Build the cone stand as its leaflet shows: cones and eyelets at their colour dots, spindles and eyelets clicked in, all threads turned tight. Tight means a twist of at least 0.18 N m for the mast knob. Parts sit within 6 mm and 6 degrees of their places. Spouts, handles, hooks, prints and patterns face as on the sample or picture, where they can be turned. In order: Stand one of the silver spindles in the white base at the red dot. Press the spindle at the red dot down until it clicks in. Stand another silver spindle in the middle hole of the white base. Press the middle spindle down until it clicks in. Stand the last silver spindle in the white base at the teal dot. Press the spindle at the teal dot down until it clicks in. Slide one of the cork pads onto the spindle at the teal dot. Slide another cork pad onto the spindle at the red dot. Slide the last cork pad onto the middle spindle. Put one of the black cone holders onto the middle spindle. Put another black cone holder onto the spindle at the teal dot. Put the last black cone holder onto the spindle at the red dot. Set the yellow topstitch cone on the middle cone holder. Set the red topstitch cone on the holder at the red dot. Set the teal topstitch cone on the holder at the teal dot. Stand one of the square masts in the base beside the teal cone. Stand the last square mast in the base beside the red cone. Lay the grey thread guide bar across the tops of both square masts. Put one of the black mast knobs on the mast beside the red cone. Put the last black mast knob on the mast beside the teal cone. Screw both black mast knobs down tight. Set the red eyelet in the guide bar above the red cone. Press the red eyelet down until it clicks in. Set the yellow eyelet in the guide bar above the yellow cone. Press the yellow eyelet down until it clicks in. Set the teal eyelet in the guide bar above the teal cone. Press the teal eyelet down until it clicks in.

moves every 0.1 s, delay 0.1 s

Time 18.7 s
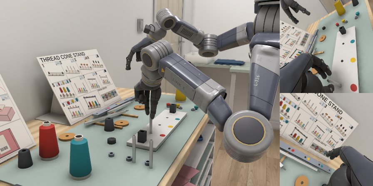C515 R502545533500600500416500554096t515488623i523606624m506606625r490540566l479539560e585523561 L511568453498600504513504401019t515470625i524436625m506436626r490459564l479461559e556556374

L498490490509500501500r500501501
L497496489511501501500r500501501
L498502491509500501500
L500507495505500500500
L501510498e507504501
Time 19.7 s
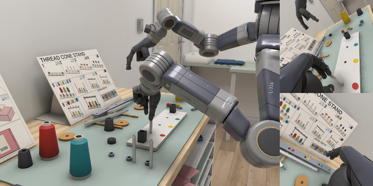C515 R503545533500600500416500554096t515488623i523606624m506606625r490540566l479539560e585522561 L509569449497597523513523404019t515470625i523436624m506436626r490460566l479461560e566561375

L500512499
Li501499502
hold
L500507499497500500500
L500498499i500498502
L499490493496499500500t500501500i500498501m501499500
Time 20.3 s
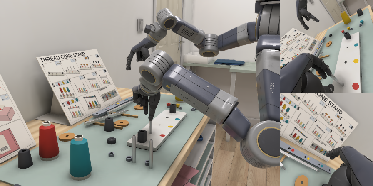C515 R502545533500600500416500554096t515488623i523606624m506606625r490540566l479539560e585523561 L509568449497597523513523404019t515470625i524436625m506436626r490460566l479461560e566561375

L496484482496498499500
L493484469495496499500
L489489459493494499500i500500499e496484481
L488494454492494498500e498483480
L487496453492494498500e499484483
